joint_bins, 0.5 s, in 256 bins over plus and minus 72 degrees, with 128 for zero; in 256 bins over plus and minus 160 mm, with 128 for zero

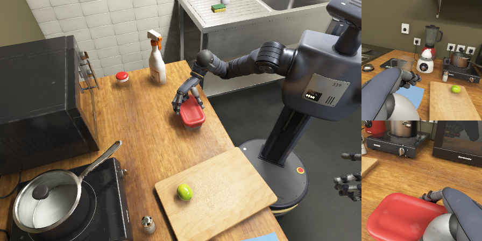R joints -32 35 68 138 64 -86 47, 321 -465 57, 38 35 -86, 71 -70 3, 96, tips 22 -10 124, 26 104 125, 6 100 125, -10 43 56, -22 41 51. L joints 61 33 -26 119 69 -75 62, 503 50 260, 1 -76 -65, -95 20 -25, 96, tips 15 12 123, 21 -106 124, 4 -106 125, -13 -107 122, -28 -104 102. Torso joints 630. Camera 927 -185 782, -56 -30 -77, -45 89 -1

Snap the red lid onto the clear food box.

129 131 131 129 131 124 131 219 128 128 128 128 128 128 128 128 128 128 128 128 128 128 128 128 128 128 129 128 128 128 255 128 128 128 128 128 128 128 128 128 128 128 128 128 128 128 128
